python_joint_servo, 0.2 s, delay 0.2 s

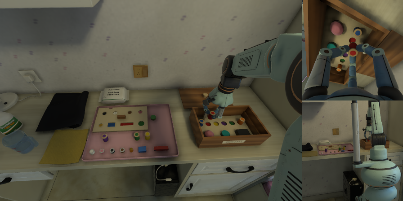R joints 13 17 98 4 55 -10, 456 -106 105, -1 1 -100, 100 -8 -1, 20, tips 0 -18 145, 17 9 146, -16 9 146. Torso joints 208. Base. Head -3 46. Camera 57 206 617, 70 -3 -72, -5 -100 0
arm.servo_j([0.231, 0.301, 1.717, 0.062, 0.965, -0.178])
arm.gripper.move(0.020)
arm.move_thumb(0.000, -0.018, 0.145)
arm.move_index(0.017, 0.009, 0.146)
arm.move_middle(-0.016, 0.009, 0.146)
torso.move(0.208)
base.move(0.000, 0.000, 0.000)
head.move(-0.049, 0.798)

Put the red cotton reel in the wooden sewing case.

arm.servo_j([0.236, 0.361, 1.750, 0.060, 0.867, -0.186])
arm.gripper.move(0.006)
arm.move_thumb(0.000, -0.010, 0.143)
arm.move_index(0.004, 0.002, 0.140)
arm.move_middle(-0.004, 0.005, 0.141)
